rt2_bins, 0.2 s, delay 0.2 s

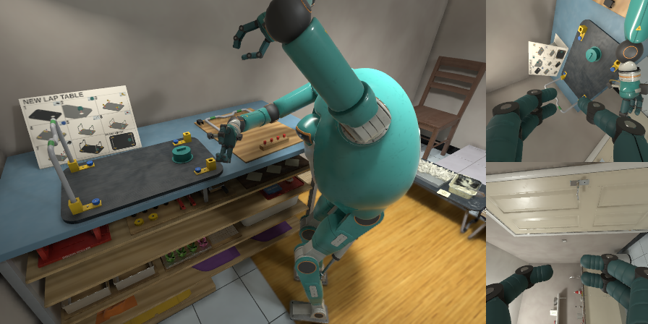R 436 218 1057, 4 100 9, 0 9 -100, 32, tips 0 -25 130, 12 24 131, -12 24 130. L 399 -4 1316, 78 -1 -62, -58 34 -74, 27, tips 0 23 145, 12 -21 147, -12 -21 147. Base. Camera 253 910 1466, 13 -83 -54, -99 -15 -1

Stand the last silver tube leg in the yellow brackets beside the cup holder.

0 128 128 128 128 128 128 190 128 128 128 128 128 128 128 128 128 128 128 128 128 128 128 200 128 128 128 128 128 128 128 128 128 126 124 129
